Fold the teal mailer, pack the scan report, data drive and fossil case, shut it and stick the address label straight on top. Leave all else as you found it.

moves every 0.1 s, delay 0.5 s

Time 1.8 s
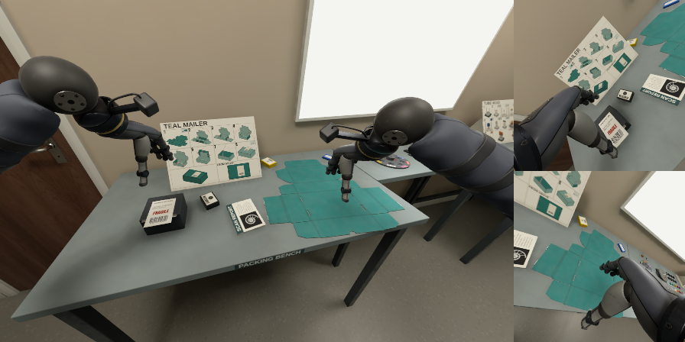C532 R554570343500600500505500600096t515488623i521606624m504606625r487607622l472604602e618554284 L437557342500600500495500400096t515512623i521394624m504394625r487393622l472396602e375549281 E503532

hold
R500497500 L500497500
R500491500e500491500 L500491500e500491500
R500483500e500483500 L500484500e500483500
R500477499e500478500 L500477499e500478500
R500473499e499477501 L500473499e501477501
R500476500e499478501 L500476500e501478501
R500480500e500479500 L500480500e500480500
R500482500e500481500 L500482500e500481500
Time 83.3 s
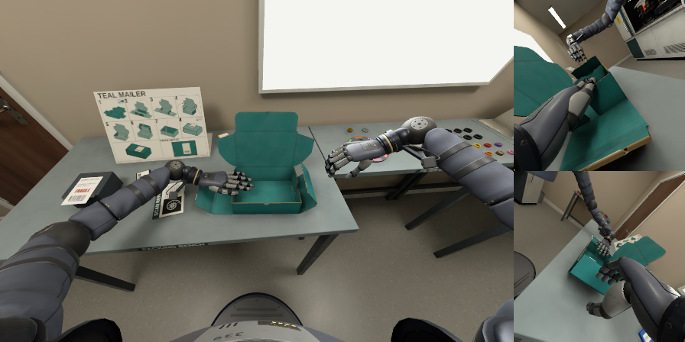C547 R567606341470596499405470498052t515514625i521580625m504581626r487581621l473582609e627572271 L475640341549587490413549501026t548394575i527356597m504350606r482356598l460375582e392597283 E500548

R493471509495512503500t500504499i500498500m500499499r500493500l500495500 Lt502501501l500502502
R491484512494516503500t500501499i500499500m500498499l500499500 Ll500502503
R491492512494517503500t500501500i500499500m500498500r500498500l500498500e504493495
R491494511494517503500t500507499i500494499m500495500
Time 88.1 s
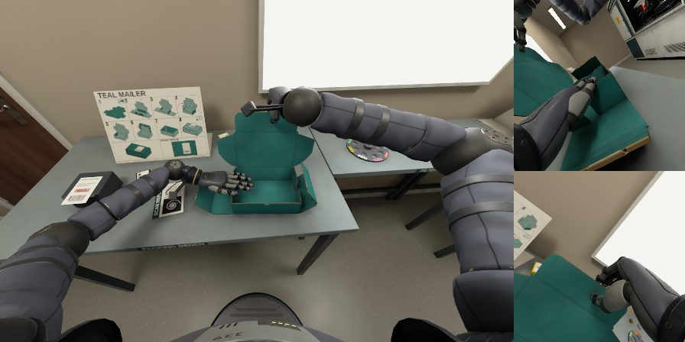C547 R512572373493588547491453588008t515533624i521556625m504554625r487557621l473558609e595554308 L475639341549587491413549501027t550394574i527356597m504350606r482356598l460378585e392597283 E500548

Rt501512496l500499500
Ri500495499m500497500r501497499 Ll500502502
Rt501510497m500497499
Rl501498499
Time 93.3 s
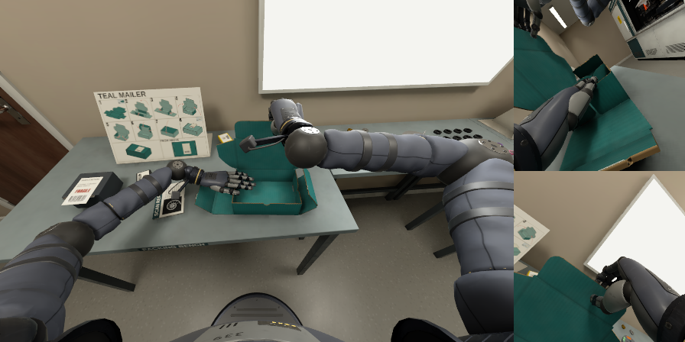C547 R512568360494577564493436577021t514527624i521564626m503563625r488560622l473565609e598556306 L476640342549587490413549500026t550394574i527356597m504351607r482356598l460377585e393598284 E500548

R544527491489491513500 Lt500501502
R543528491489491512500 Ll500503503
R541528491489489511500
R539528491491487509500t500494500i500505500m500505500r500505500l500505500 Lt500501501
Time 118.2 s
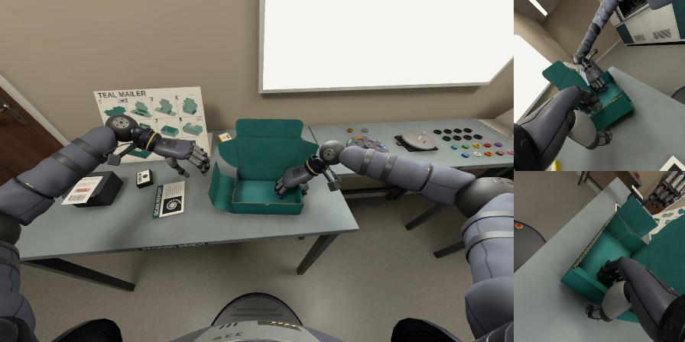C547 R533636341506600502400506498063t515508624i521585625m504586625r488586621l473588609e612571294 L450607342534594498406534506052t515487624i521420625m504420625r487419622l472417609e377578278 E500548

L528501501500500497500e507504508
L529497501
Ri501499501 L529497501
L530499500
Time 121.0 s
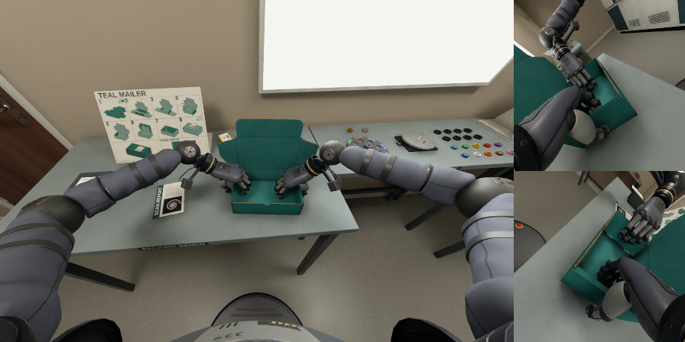C547 R533636341507600502400507498063t515508624i521585625m504586625r488586621l473588609e612571294 L482631341517598499402517506027t515473623i521433625m504430624r488433622l473431609e393584293 E500548

Rm500495501 Lt501489497i499511497m500505499r500505498l500503500
L499506502t501489497i499512497
L498506502t501488497i500512497
L498506502t501487497i500513497m500504499
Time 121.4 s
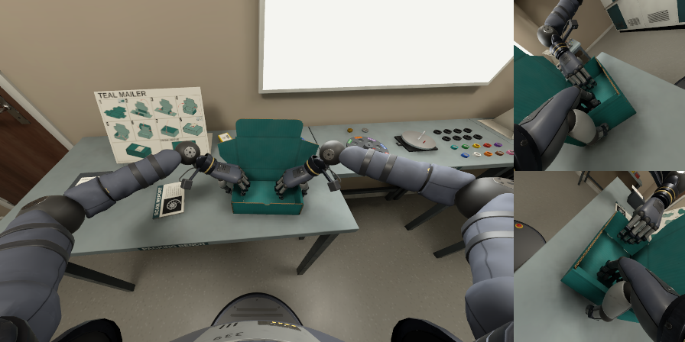C547 R533636341507600502400507498063t515508624i521585625m504586625r488586621l473588609e612571294 L481631341517598499402517506022t515470623i521434625m504433625r487435622l473433609e392585293 E500548

Ri501501500 L498507502499500499500t501486496i500513496m500505498l500501500
Rm500494500 L498509501495501496500t501485496i499515496m500506498r501504499
L498511501491502493500t501485496i499516495m501507498l500502500
L499512500490503492500e507510501
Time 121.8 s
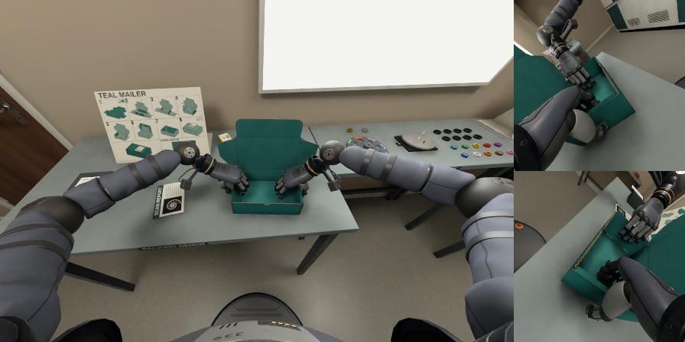C547 R533636341506600502400507498063t515508624i521585626m504587625r488586621l473588609e612571294 L481631341517598499402517506018t515468622i521435625m504435625r487436621l473436609e392585293 E500548

Ri501502501 L500513499489503492500t502485495i499516494r500505499
L500515498488503492500
L501516497489503492500t503482493i500513495r500502500
Rm500501500 L502517497493502495500
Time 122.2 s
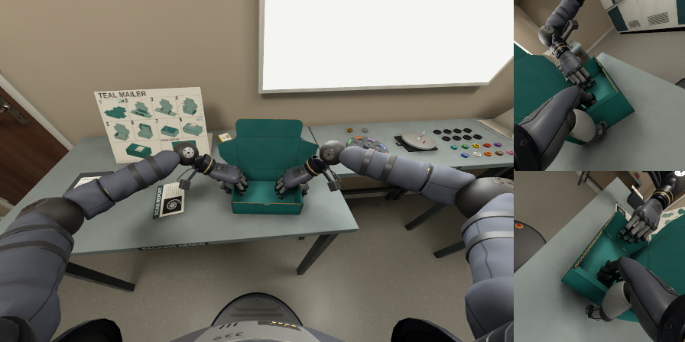C547 R533636341507600502400507498063t515508624i521585625m504586625r488586621l473588609e612571294 L480632341521598495403522506013t515464622i521436625m504436624r488437621l473437609e393587292 E500548

Ri502501500m500504500 L503519496496501498500
Rm500504500 L504522496r500503499l500501500
Ri502500500m500503500 L504524496
Rm500503500 L504526496
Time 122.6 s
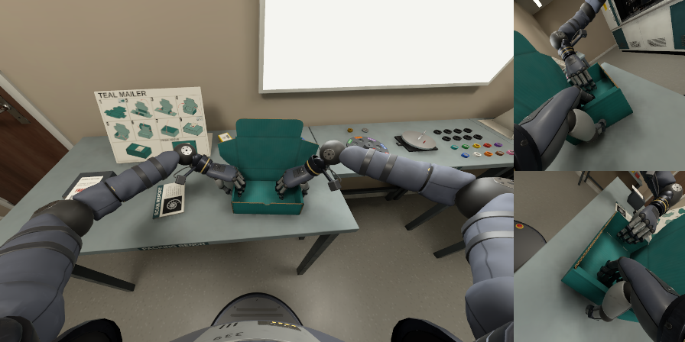C547 R533636341507600501400507498061t515508624i520586625m504581625r488586621l473588609e612571294 L479633341532593480406534506008t514461620i520439625m505439624r487439621l473438609e396590293 E500548

Ri502499501m500504500 L504528495l499502500
L504529495
Ri503499501m500503500 L504531495
Ri503499501 Ll500502500
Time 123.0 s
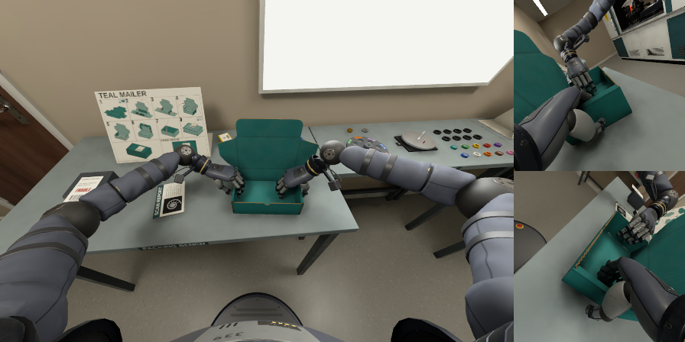C547 R533636342507600501400507498062t515508624i520587625m504583625r488586621l473588609e612572294 L479634342535591479407537508005t515460619i521439624m505440623r488441621l473435609e397591294 E500548

Rm500502501
Ri503498501m500501501
Rm500500501
hold
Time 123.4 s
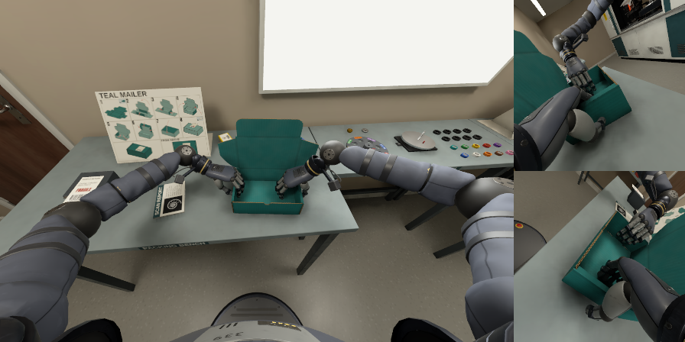C547 R533636342507600502400507499063t515508624i520587625m504586625r488586621l473588609e612572295 L479634342534592480407537508004t516459619i521440624m505441623r488442620l473433609e398591294 E500548

hold
Ri504498501 L504522495t500493498i500506498m500501499l500501500
L504516495t500499500i500501500m500501500l500501500
L504511496t500501500i500499500m500498500r500498500l500498500
L504505496496500499500t500502500i500497500m500497500r500497500l500497500
L503500497498499502500t501502500i500496500m500495500r500495500l500496500
Ri502498500m499500500 L503497498500498506500t501509502i500490501m500490501r500489501l500493500e495490502
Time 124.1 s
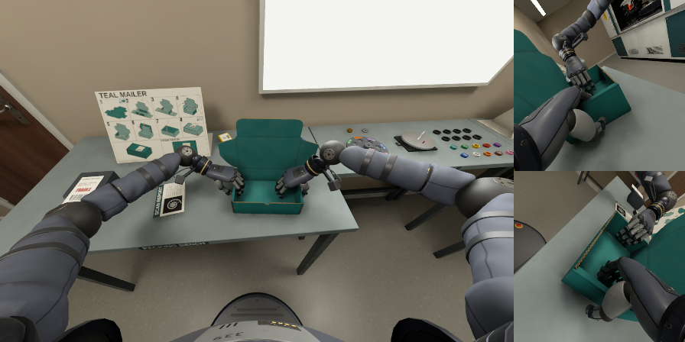C547 R533636342507600502400507499063t515508624i520586625m504586625r488586621l473588609e612572295 L479635342534592479407536508004t517459619i521440624m505441623r488442620l473432609e398591294 E500548

L502493499502498508500t500523504i500482502m500482502r500482501l499485500
L501490501503498508500t500533503i500478501m500481502r500477501l500483499
Ri501497500m500499500 L500484501501497504500t499522502m500483501r500482500
L498476501499495500500i500492500r500490500
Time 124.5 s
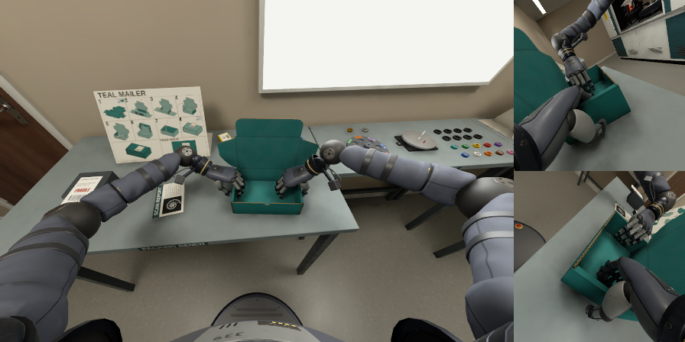C547 R533636341506600501400506498063t515508624i522586626m504586625r488586621l473588609e612571293 L479635340533592477407536508010t515464620i521438624m505439623r488440620l473429609e397591293 E500548

Ri501497501m500499501 L495466502498491497500t499501500i500497500m499495500l500499500
Rm500499501 L491460503497488496500
L482468505496486495500e478486485
L474480508496485495500e477490480
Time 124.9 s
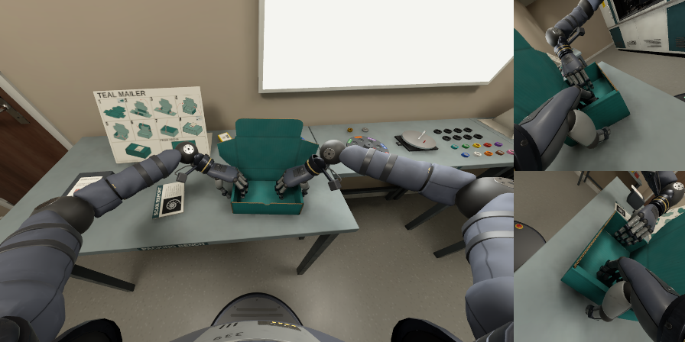C547 R533636341507600501400507498064t515508624i522586625m504586625r488586621l473588609e612571293 L479631339523595481403525506057t516490624i521417625m505419625r487418622l472412609e394585294 E500548

L469489509495484494500l500501501e478494477
L469492509495484494500e479495476
Ri501497500 L472493512496484494500l501500500e483496478
Ri500497500 L476494514497484493500e486498480
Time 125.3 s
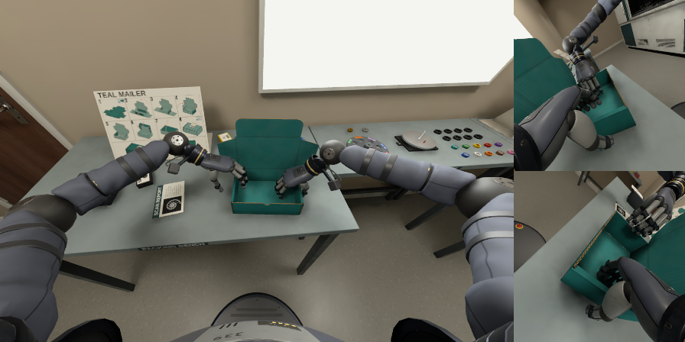C547 R533636341507600501400507498063t515508624i522586625m504586625r488586621l473588609e612571293 L476616340530594482405529491068t515495624i521412625m504412625r487412622l472409608e386580289 E500548

L481494518499484493500l500499500
Rm500499501 L486495520500484493500
L491495522501484492500
L494495524501484492500
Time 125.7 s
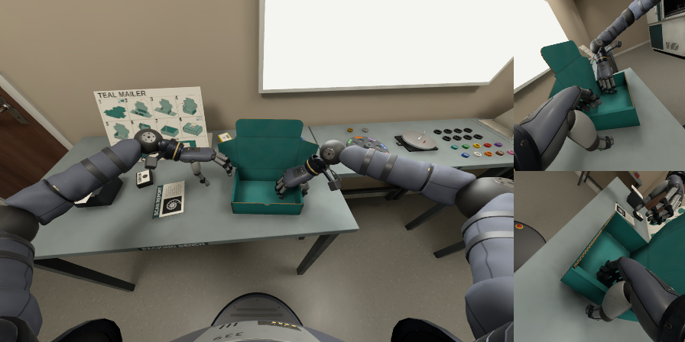C547 R533636341507600501400507498063t515508624i522585626m504586625r488586621l473588609e612571293 L464610343542589485413535466068t515495624i521412625m504412625r487412622l472410609e378577279 E500548

L495495524502484493500
Rm501500501 L496495524502484493500
Ri500498501 L496495524502484492500
L496495525502484492500
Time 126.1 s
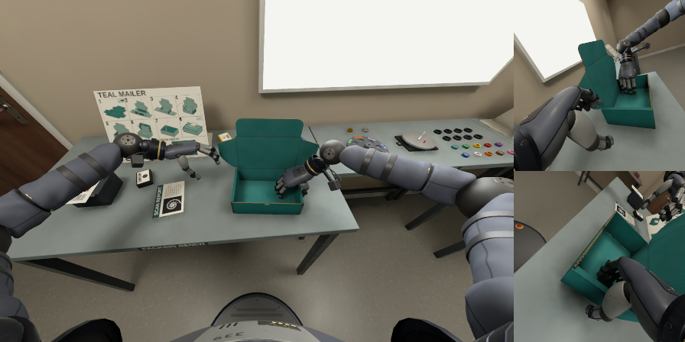C547 R533636341507600501400507498062t515508624i521585625m504585625r488586621l473588609e612571293 L456607351554584495428544446068t515495624i521412625m504412625r487412622l472409609e374578273 E500548

L500496527502484492500
L507496528502485493500e505499510
Ri501498501 L519498523501491496500
Rm501500501 L530499517500496498500
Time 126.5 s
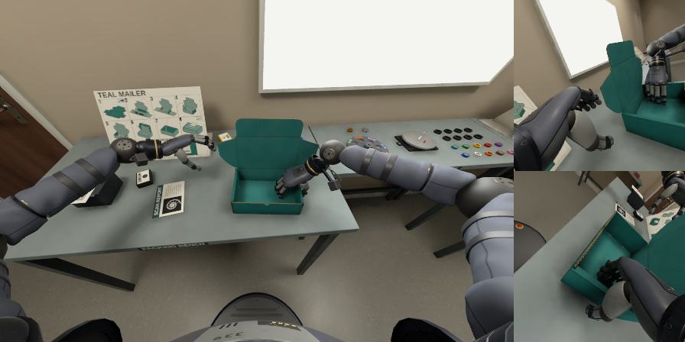C547 R533636341507600501400507498062t515508624i521585625m504585625r488586621l473588609e612571293 L454604362563577512449553432068t515495624i521412625m504412625r487412622l472410609e374580272 E500548

L533500508
L527501501
L515501499
hold
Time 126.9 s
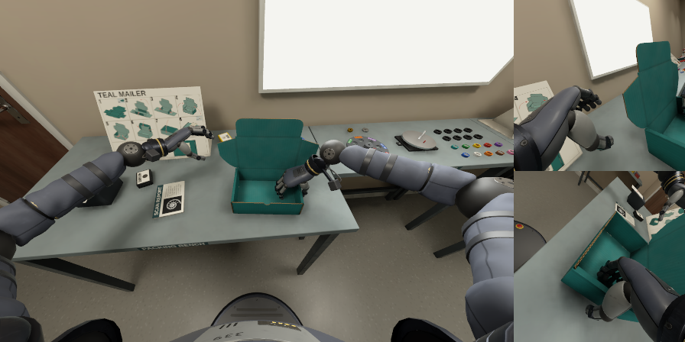C547 R533636341507600501400507498063t515508624i521585626m504585625r488586621l473588609e612571294 L455601373567569528471559425068t515495624i521412625m504412625r487412622l472410609e376580276 E500548

Ri500497500
hold
hold
Ri500498500
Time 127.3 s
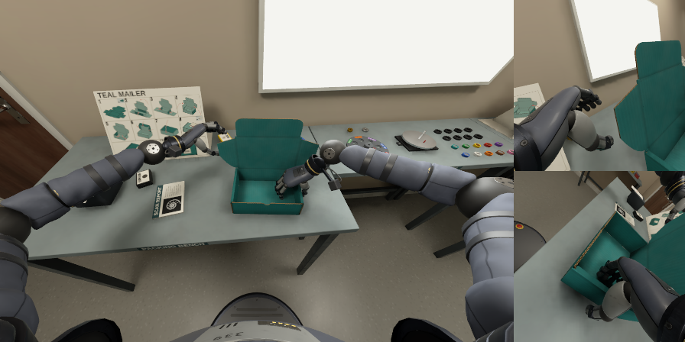C547 R533636341506600501400506498063t515508624i521586626m504586626r488586621l473588609e612571293 L467601376567568529473559424068t515495624i521412625m504412625r487412622l472410609e379575283 E500548

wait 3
L506501500
Rm500501500 L511501497
L509501492
L504502489498500500500
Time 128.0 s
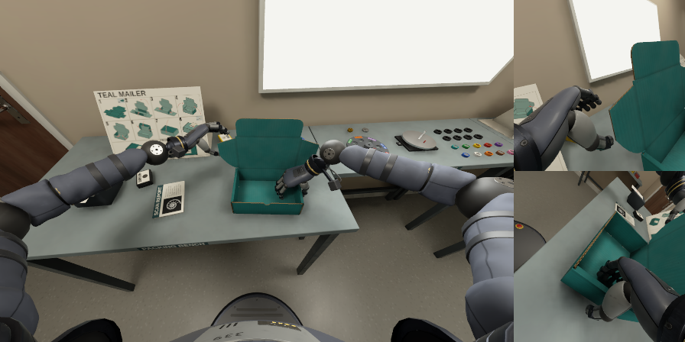C547 R533636341507600501400507498062t515508624i521585625m504585625r488586621l473588609e612571293 L468601376567568529473559424068t515495624i521412625m504412625r487412622l472410609e379575283 E500548

L504503487495501499500
L506503486492501498500t502498501r500502500l500502500
Rm500500501 L509504485488500498500t502492501i500504500m500502500
L512506484484500498500t503485500i500507500m500504500r500505500l500504500
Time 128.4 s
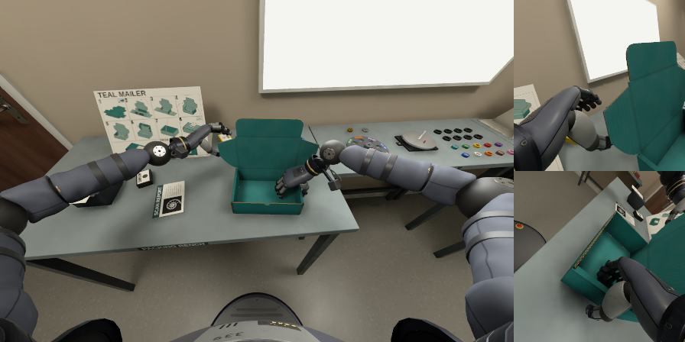C547 R533636341507600501400507498063t515508624i521586625m504586625r488586621l473588609e612571293 L470601373567568529473559424068t514495624i521412625m504412625r487412622l472410609e379571284 E500548

L512506489484500498500t503478498i500511500m500506500l500501499
L510505494487499499500t504473495i499516499m500510499l499499499
Rm501501501 L509504496488499499500t503511501i500498500m500502500l499498498
L510504497489499499500i500496500m500502500r500503500l499500498
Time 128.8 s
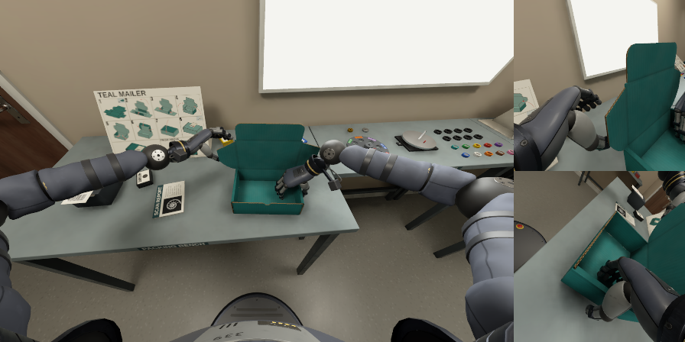C547 R533636341507600501400507498062t515508624i521585625m504585625r488586621l473588609e612571293 L473602366569569521473551418064t513492624i521413625m504412625r487413622l473414610e378561284 E500548

L510504498489498498500t502525502l500502499
L512505498489498498500t504519500l500500499
Rm500502501 L513505499489498498500t505516500
Ri500502501 L513505500490498498500t505502501i500504500m500504500r500504500l500502500
